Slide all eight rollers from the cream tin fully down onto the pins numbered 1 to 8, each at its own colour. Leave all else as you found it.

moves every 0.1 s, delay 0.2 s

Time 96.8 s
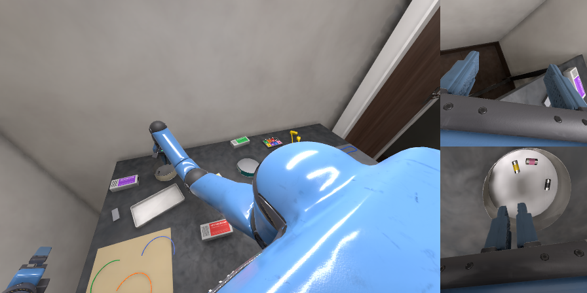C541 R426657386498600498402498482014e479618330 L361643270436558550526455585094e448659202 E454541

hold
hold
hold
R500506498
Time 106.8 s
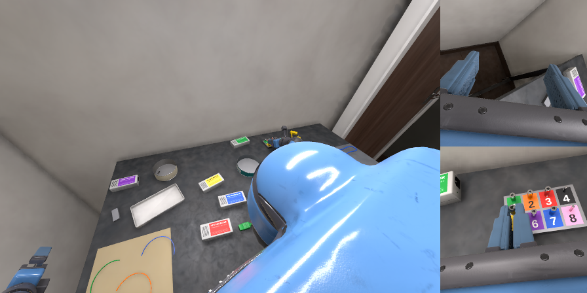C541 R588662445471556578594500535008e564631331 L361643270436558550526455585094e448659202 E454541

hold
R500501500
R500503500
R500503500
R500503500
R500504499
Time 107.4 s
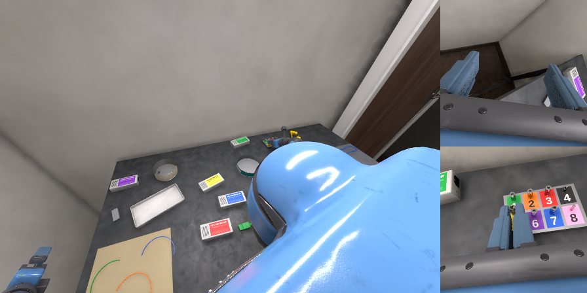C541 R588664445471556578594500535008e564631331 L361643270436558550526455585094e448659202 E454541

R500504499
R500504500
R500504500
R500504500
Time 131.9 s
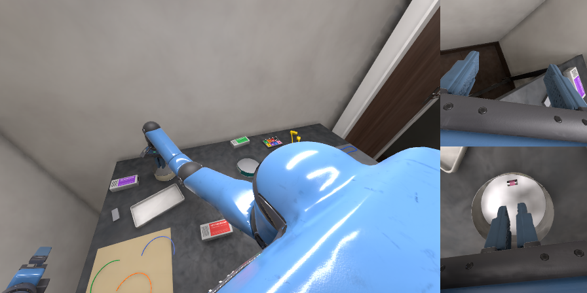C541 R421658383499599486401500512014e475611333 L361643270436558550526455585094e448659202 E454541

R498519489502500500500
R498521488503500500500
R498520490503500500500
R498517494502500500500
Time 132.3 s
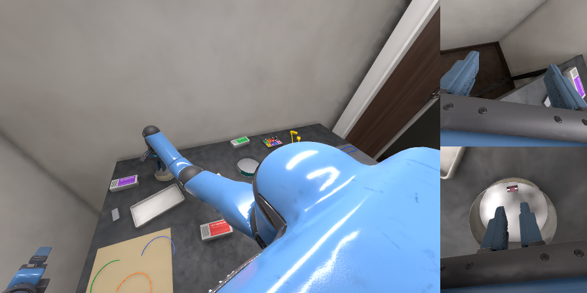C541 R420664380499599489401500512024e477617329 L361643270436558550526455585094e448659202 E454541

R500513497
R501510499
R500506500
R500504500
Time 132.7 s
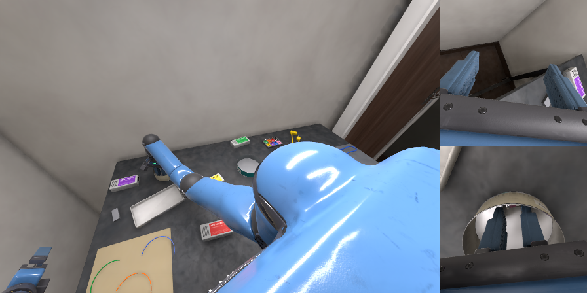C541 R420671377499600491401500512024e477620327 L361643270436558550526455585094e448659202 E454541

hold
hold
hold
R500500500500500500476
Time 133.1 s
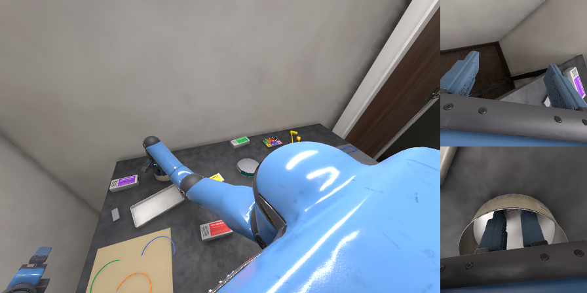C541 R420673377499600491401500512024e477620327 L361643270436558550526455585094e448659202 E454541

hold
hold
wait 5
R500495502
R501492505500502500500
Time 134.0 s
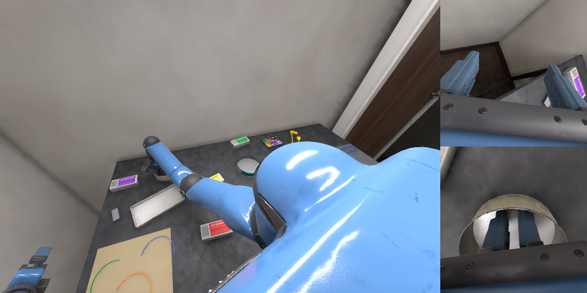C541 R420673377499600491401500512018e477620327 L361643270436558550526455585094e448659202 E454541

R501492507500510500500
R502494508501519500500
R503497507501523500500
R503499505500523500500
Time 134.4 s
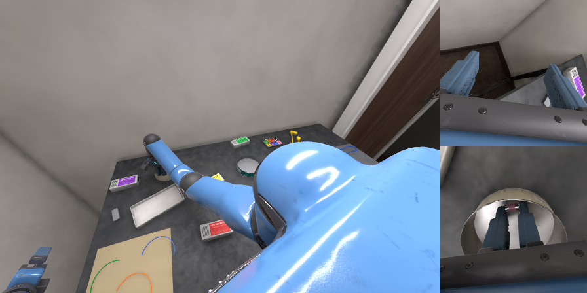C541 R420670380498600491403500523018e477619328 L361643270436558550526455585094e448659202 E454541

R502500505500523500500
R502500505500523500500
R502499505500523500500
R502499505500523500500
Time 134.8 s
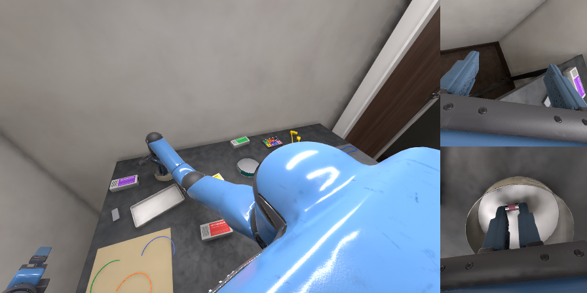C541 R421670382495600493417500556018e479620329 L361643270436558550526455585094e448659202 E454541

R502502504500521500500
R502505503500518500500
R501507502500511500500
R500507500
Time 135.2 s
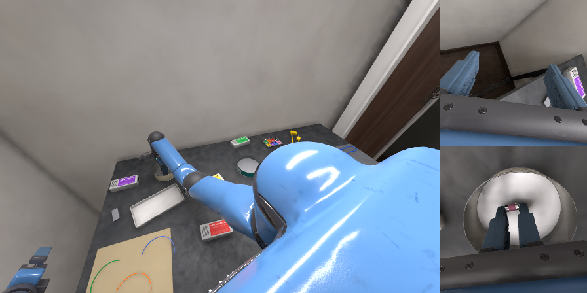C541 R422670384493600495440500580018e480621329 L361643270436558550526455585094e448659202 E454541

hold
hold
hold
R500500500500500500510
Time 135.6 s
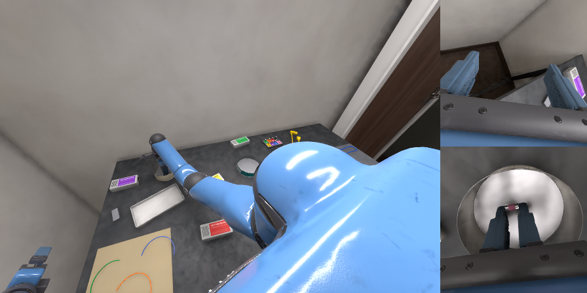C541 R422673384493600495445500584018e480621329 L361643270436558550526455585094e448659202 E454541

R500500500500500500506
hold
hold
R501495500500499501500
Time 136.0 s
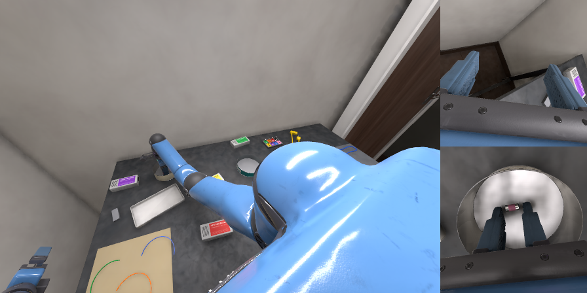C541 R422673384493600495445500584028e480621329 L361643270436558550526455585094e448659202 E454541

R501488500501496501500
R500485500503490501500
R500486500506481501500
R500488500508475501500
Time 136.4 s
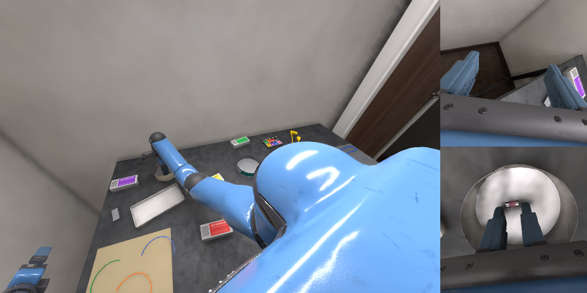C541 R422669385492600497439498579024e480622328 L361643270436558550526455585094e448659202 E454541

R500491500508473501500
R500493500508472501500
R500492500509472500500
R500492499510472500500
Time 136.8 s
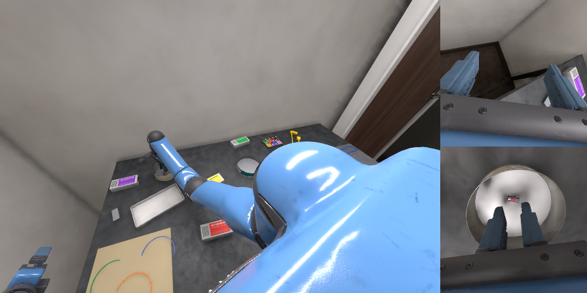C541 R422664385490599506413488548024e482626325 L361643270436558550526455585094e448659202 E454541

R500493499510471499500
R499493498510472498500
R499492498510472498500
R500492498510472497500
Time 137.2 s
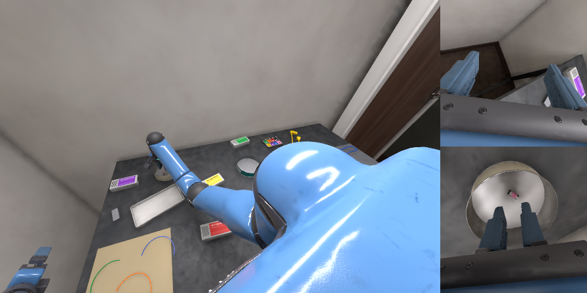C541 R422661384486598516401485504024e483630322 L361643270436558550526455585094e448659202 E454541

R500492497511473496500
R499493497510475496500
R500494497509478496500
R500495498507484497500
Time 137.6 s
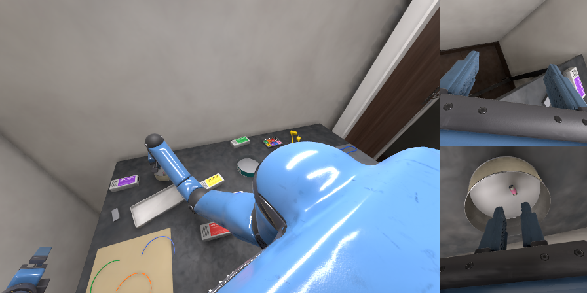C541 R422658383483595525408493462024e485634318 L361643270436558550526455585094e448659202 E454541

R500497498504490498500
R500498499502495499500
hold
R500500500500499500500
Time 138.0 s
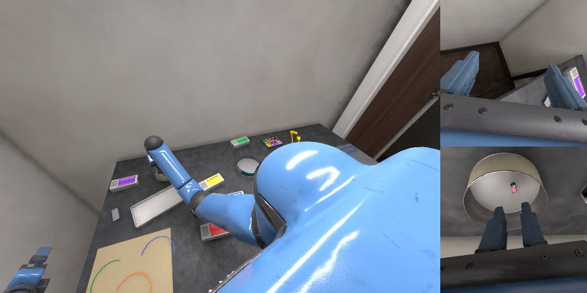C541 R422656382481594529416500446024e485635316 L361643270436558550526455585094e448659202 E454541

hold
hold
R499506501502500501490
R498513502505500503500
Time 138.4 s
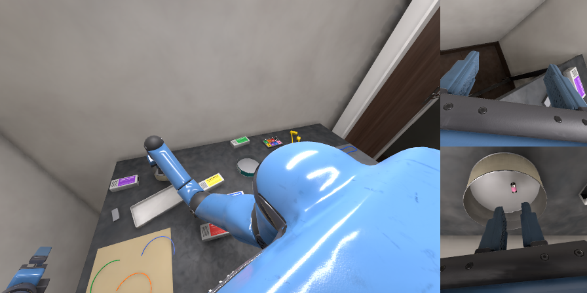C541 R421656382481594528416500445024e485635316 L361643270436558550526455585094e448659202 E454541

R497520502507500505500
R496522502509499506500
R497520501508499505500
R498517501505500503500
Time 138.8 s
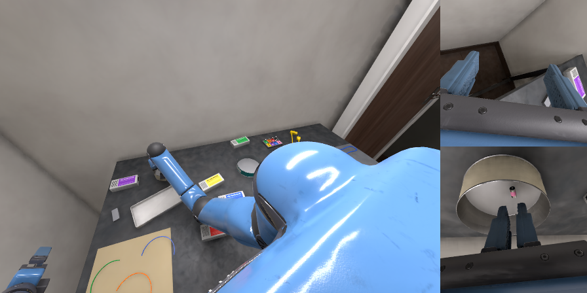C541 R420664383475589537417500445014e490641311 L361643270436558550526455585094e448659202 E454541

R499514501502500502500
R500510500
R501507499
R500504500
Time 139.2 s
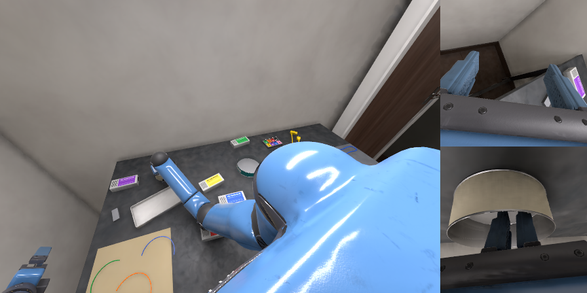C541 R420671384472587541417500444014e493644308 L361643270436558550526455585094e448659202 E454541

R500502500
hold
hold
R500501500500500500486
hold
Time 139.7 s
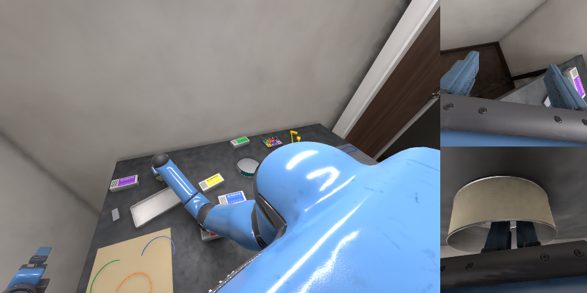C541 R420672384472586542417500444014e493644308 L361643270436558550526455585094e448659202 E454541

hold
hold
hold
hold
hold
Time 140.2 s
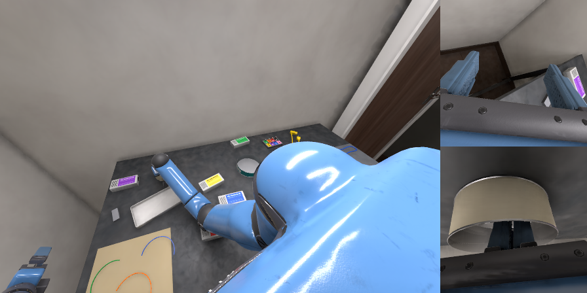C541 R420672384472586542417500444008e493644308 L361643270436558550526455585094e448659202 E454541

hold
R501492499498500499500
R503482499496500497500
R509468500492503496500
R520460502488507496500
R537469510488514502500
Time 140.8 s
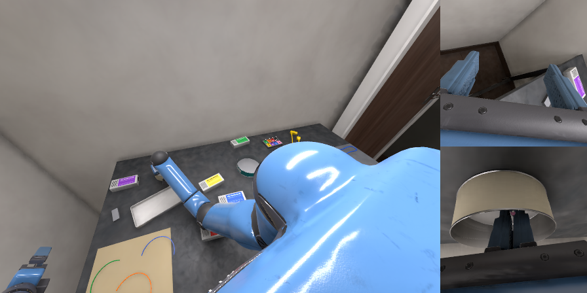C541 R421666383475589538417500445008e490641311 L361643270436558550526455585094e448659202 E454541

R552483519491521509500
R559493523494525512500
R559496523495526512500
R559496522496527512500
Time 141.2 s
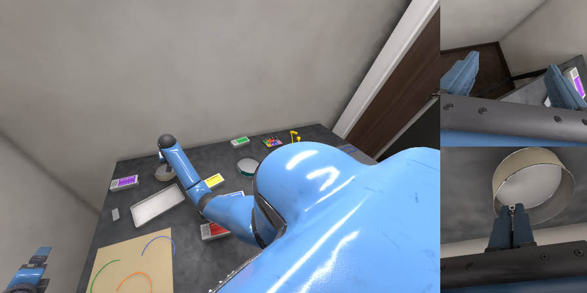C541 R439655389476592530406486468008e498641317 L361643270436558550526455585094e448659202 E454541

R558496522496527513500
R558497522496527513500
R559497521496526513500
R559498521496526515500
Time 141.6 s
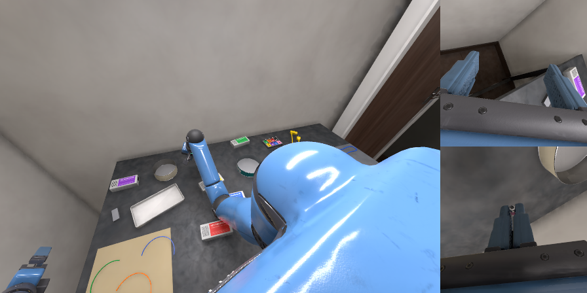C541 R465653399471589535406466509008e511646318 L361643270436558550526455585094e448659202 E454541

R559499521496527516500
R560499521496528515500
R560500520496528515500
R560500520496528516500
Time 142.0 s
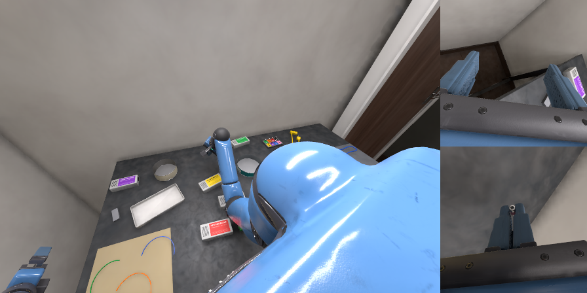C541 R491653408466584542428448547008e524648318 L361643270436558550526455585094e448659202 E454541

R559500520497528516500
R558500520497527516500
R557501520498527517500
R556502519499527518500
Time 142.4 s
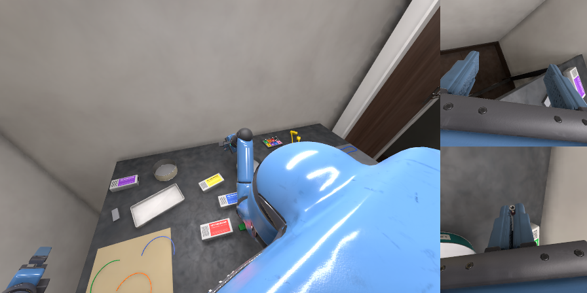C541 R518653417466579552469439573008e534647319 L361643270436558550526455585094e448659202 E454541

R556502519499527518500
R555501519499526518500
R555501519499526518500
R554502519499527519500
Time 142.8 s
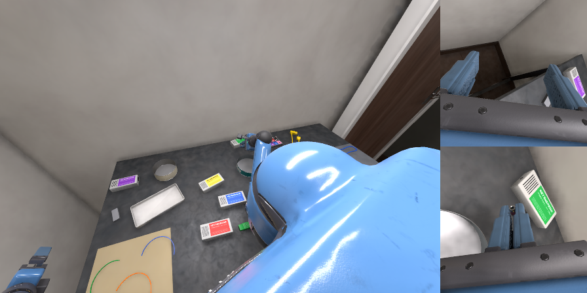C541 R543654426469571563519439577008e543646319 L361643270436558550526455585094e448659202 E454541

R554502520499527519500
R553503520501526519500
R552503520503526519500
R551503520503525519500
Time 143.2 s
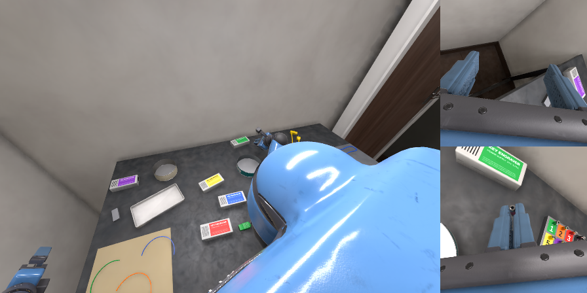C541 R567655435476564573564453561008e552642322 L361643270436558550526455585094e448659202 E454541

R551503520503525520500
R550503520503525520500
R549503521503525519500
R542506520503522516500
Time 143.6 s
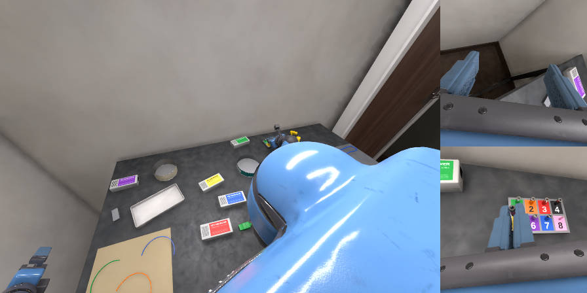C541 R590656443488555583593477529008e560636326 L361643270436558550526455585094e448659202 E454541

R532510517503517512500
R519511512501510507500
R508509508500505503500
R502506504
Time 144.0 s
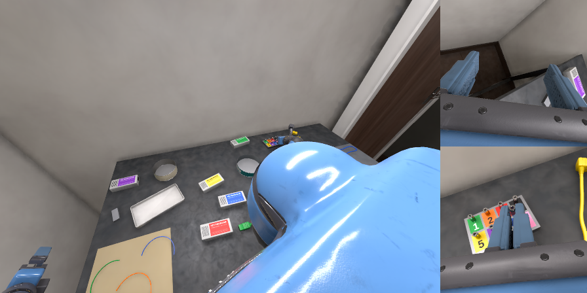C541 R607660451501550587600499499008e565629332 L361643270436558550526455585094e448659202 E454541

R499503501
hold
R499500500
hold
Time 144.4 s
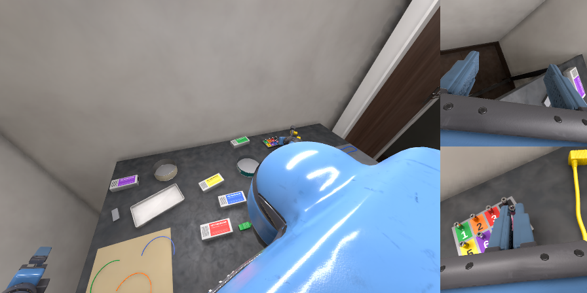C541 R609662453503550586600500497008e566627333 L361643270436558550526455585094e448659202 E454541

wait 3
R500501500
R499503500
R499504500
R500505500
R500504500
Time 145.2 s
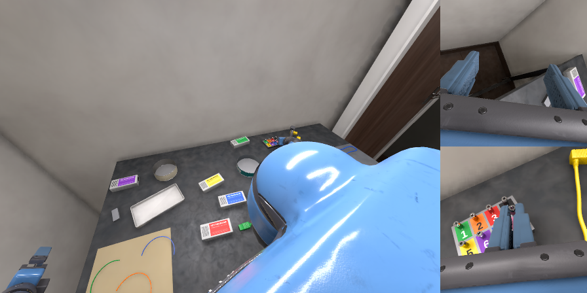C541 R608663453503550586600500497008e566627334 L361643270436558550526455585094e448659202 E454541

R500504500
R500505500
R500505500
R500503500
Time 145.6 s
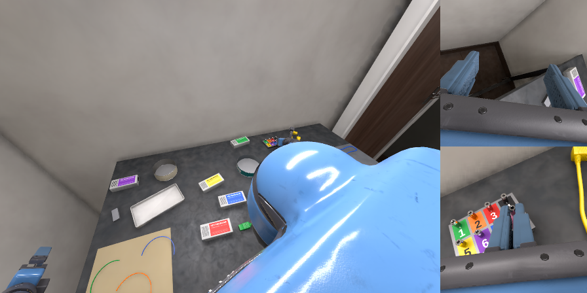C541 R608666453503550586600500497008e566627334 L361643270436558550526455585094e448659202 E454541

hold
hold
R500499499500500500510
R500500499500500500506
R500500500
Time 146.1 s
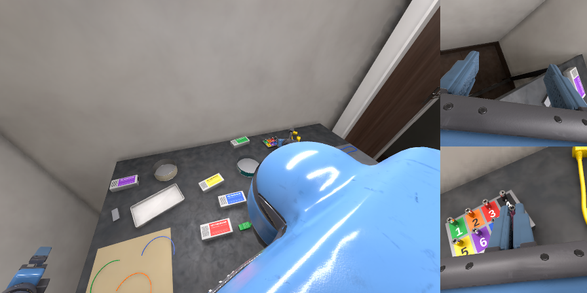C541 R608667453503550586600500497008e566627334 L361643270436558550526455585094e448659202 E454541

hold
hold
hold
hold
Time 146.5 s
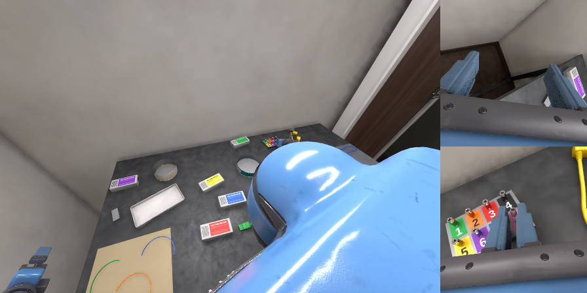C541 R608667453503550586600500497014e566627334 L361643270436558550526455585094e448659202 E454541

R500495499
R500490498
R500482496
R500476495
R500479495
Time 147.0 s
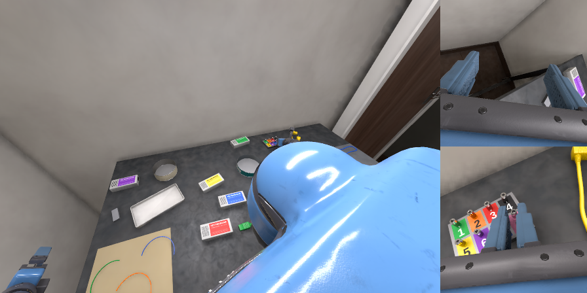C541 R608664452503550586600500497014e565628333 L361643270436558550526455585094e448659202 E454541

R500486496
R500493498
hold
hold
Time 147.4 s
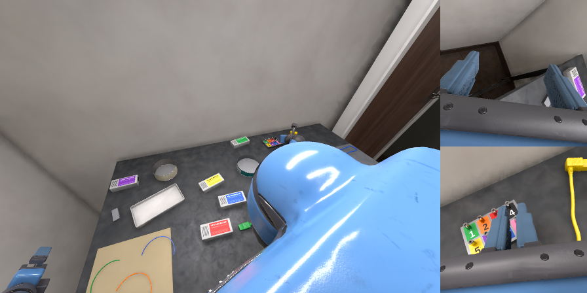C541 R608656450503550586600500497014e565630331 L361643270436558550526455585094e448659202 E454541

hold
hold
hold
R499499500
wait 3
R500497495500500500540
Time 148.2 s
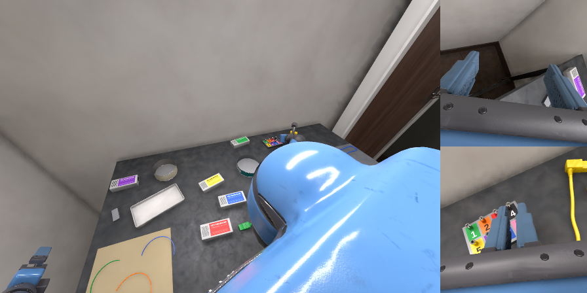C541 R608655450503550586600500497014e565630331 L361643270436558550526455585094e448659202 E454541

R500493489499500500540
R499486479497500500540
R499480471496500500540
R500481469496500501540
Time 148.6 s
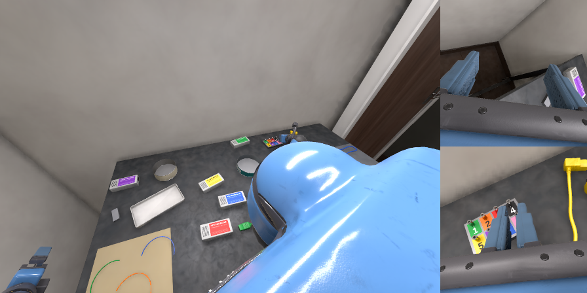C541 R608652445503552585600500497026e564633328 L361643270436558550526455585094e448659202 E454541

R500483473496500501540
R499488482497500500540
R500493489498500500500
R500497495
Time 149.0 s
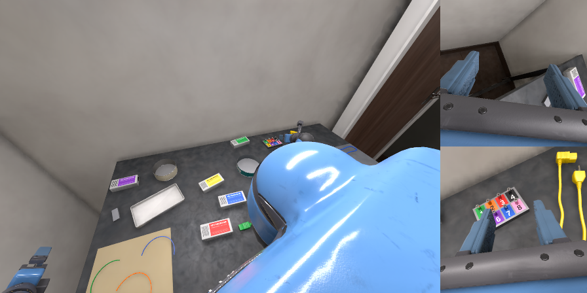C541 R607645434503556582600500496071e563638323 L361643270436558550526455585094e448659202 E454541

hold
hold
hold
hold
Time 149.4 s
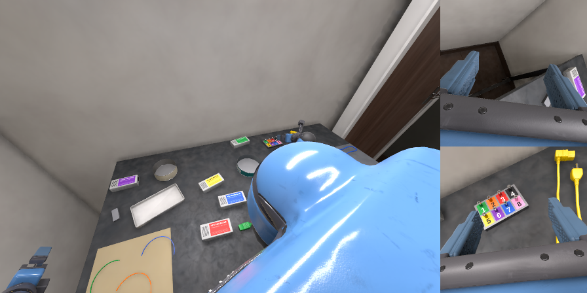C541 R607644433503557582600500496094e563638322 L361643270436558550526455585094e448659202 E454541

hold
hold
hold
hold
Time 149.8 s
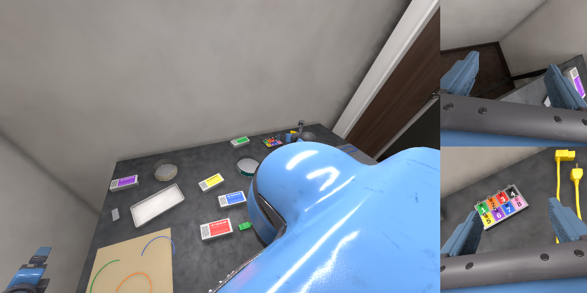C541 R607644433503557582600500496094e563638322 L361643270436558550526455585094e448659202 E454541

hold
hold
hold
hold
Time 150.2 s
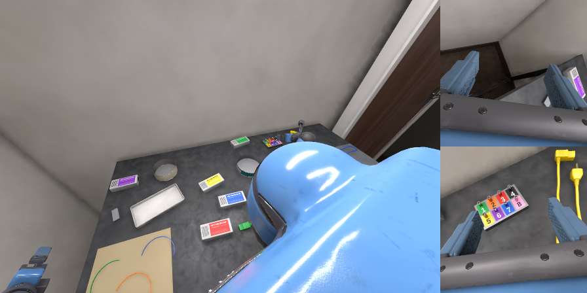C541 R607644433503557582600500496094e563638322 L361643270436558550526455585094e448659202 E454541

done
